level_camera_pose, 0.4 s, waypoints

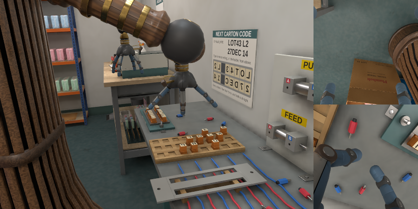R 101 346 1025, 0 100 1, 7 -1 100, 27, tips 0 -23 179, 146 0 157, 0 24 178, -146 0 158. L -213 248 1604, 0 100 0, 93 0 -37, 195, tips 0 110 179, 110 0 179, 0 -110 179, -110 0 179. Base. Camera 1271, -1 30 96, 100 5 0
R525587506500600501507499600027t500500500i500500500m500500500r500500500 L447562651500600500593500463195t500500500i500500500m500500500r500500500 B500500500

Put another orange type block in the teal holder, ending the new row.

R545590480500600500458501591027t500501499
